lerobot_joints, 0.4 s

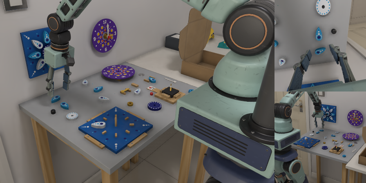R joints -9 62 4 72 -5 35 4, 683 137 73, 20 5 -98, -19 98 1, 65. Torso joints 429. Camera -173 578 562, 60 -64 -48, -72 -70 2
{"j1.pos": -9.4, "j2.pos": 61.9, "j3.pos": 3.8, "j4.pos": 71.7, "j5.pos": -4.7, "j6.pos": 34.8, "j7.pos": 3.8, "grip.pos": 47, "t1.pos": 429.0}

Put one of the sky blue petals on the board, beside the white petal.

{"j1.pos": -6.1, "j2.pos": 68.0, "j3.pos": 8.0, "j4.pos": 63.2, "j5.pos": -7.6, "j6.pos": 34.9, "j7.pos": -8.1, "grip.pos": 47, "t1.pos": 429.1}
